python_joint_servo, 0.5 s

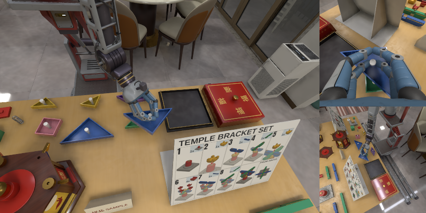R joints -30 65 110 -9 -46 91, 690 357 129, 61 48 -63, 62 -79 0, 0, tips 18 -7 146, 18 6 146, -18 11 147, -18 -11 147. Torso joints 612. Base. Camera 955 274 623, -51 21 -83, 21 97 11
arm.servo_j([-0.524, 1.127, 1.926, -0.150, -0.802, 1.585])
arm.gripper.move(0.000)
arm.move_thumb(0.018, -0.007, 0.146)
arm.move_index(0.018, 0.006, 0.146)
arm.move_middle(-0.018, 0.011, 0.147)
arm.move_ring(-0.018, -0.011, 0.147)
torso.move(0.612)
base.move(0.000, 0.000, 0.000)

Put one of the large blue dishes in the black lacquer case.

arm.servo_j([-0.785, 1.126, 1.923, 0.131, -0.798, 1.554])
arm.move_thumb(0.018, -0.004, 0.145)
arm.move_index(0.018, 0.003, 0.145)
arm.move_middle(-0.018, 0.002, 0.144)
arm.move_ring(-0.018, -0.002, 0.144)
